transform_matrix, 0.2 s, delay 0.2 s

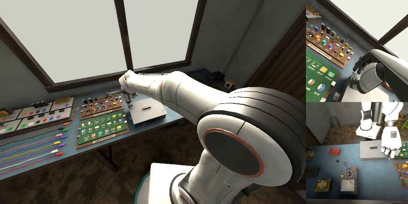R 511 369 83, 0 0 -100, 90 43 0, 36, tips 26 35 178, 34 92 178, 9 92 178, -14 57 94, -30 55 85. Base. Head 4 45. Camera 21 164 606, 70 5 -71, 8 -100 0
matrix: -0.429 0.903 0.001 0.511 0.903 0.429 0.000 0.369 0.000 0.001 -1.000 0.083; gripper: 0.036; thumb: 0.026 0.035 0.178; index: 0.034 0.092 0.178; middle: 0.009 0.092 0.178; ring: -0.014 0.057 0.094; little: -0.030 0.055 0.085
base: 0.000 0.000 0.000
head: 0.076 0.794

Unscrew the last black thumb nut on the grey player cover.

matrix: -0.430 0.903 0.007 0.508 0.903 0.430 0.002 0.346 -0.001 0.008 -1.000 0.084; gripper: 0.030; thumb: 0.020 0.042 0.176; middle: 0.009 0.093 0.178
head: 0.077 0.794
